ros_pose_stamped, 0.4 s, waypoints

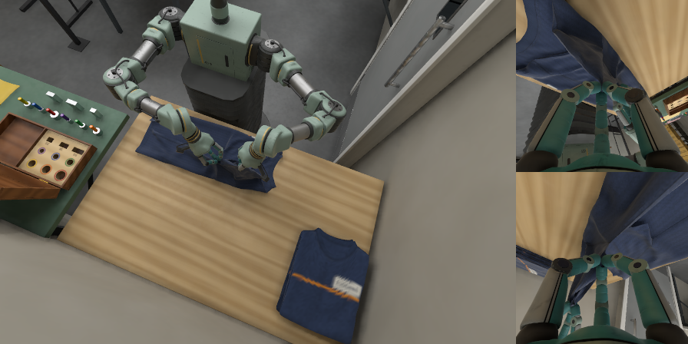R 487 160 932, 3 45 -89, -100 1 -3, 2, tips 0 -11 145, 7 4 144, -8 4 144. L 487 277 1000, 4 -34 -94, 98 -15 10, 2, tips 0 8 148, 7 -5 148, -8 -5 148. Base. Camera 777 414 1822, -32 -8 -94, -36 93 4
right_pose: {position: {x: 0.4874, y: 0.1599, z: 0.9322}, orientation: {x: -0.688, y: 0.688, z: 0.151, w: 0.173}}
right_gripper: {position: 0.0024}
right_thumb: {thumb_x: 0.0000, thumb_y: -0.0105, thumb_z: 0.1446}
right_index: {index_x: 0.0068, index_y: 0.0040, index_z: 0.1437}
right_middle: {middle_x: -0.0082, middle_y: 0.0041, middle_z: 0.1436}
left_pose: {position: {x: 0.4871, y: 0.2770, z: 0.9997}, orientation: {x: 0.754, y: 0.633, z: -0.096, w: 0.147}}
left_gripper: {position: 0.0017}
left_thumb: {thumb_x: 0.0000, thumb_y: 0.0081, thumb_z: 0.1484}
left_index: {index_x: 0.0074, index_y: -0.0050, index_z: 0.1484}
left_middle: {middle_x: -0.0078, middle_y: -0.0055, middle_z: 0.1483}
base: {forward: 0.0000, left: 0.0000, turn_left: 0.000}

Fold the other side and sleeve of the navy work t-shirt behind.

right_pose: {position: {x: 0.5229, y: 0.1623, z: 0.9420}, orientation: {x: -0.687, y: 0.686, z: 0.139, w: 0.198}}
right_gripper: {position: 0.0000}
right_thumb: {thumb_x: 0.0000, thumb_y: -0.0038, thumb_z: 0.1414}
right_index: {index_x: -0.0021, index_y: -0.0010, index_z: 0.1386}
right_middle: {middle_x: -0.0003, middle_y: 0.0000, middle_z: 0.1393}
left_pose: {position: {x: 0.5480, y: 0.2775, z: 1.0054}, orientation: {x: 0.754, y: 0.633, z: -0.074, w: 0.163}}
left_gripper: {position: 0.0062}
left_thumb: {thumb_x: 0.0000, thumb_y: -0.0080, thumb_z: 0.1398}
left_index: {index_x: -0.0117, index_y: 0.0069, index_z: 0.1358}
left_middle: {middle_x: 0.0100, middle_y: 0.0060, middle_z: 0.1367}
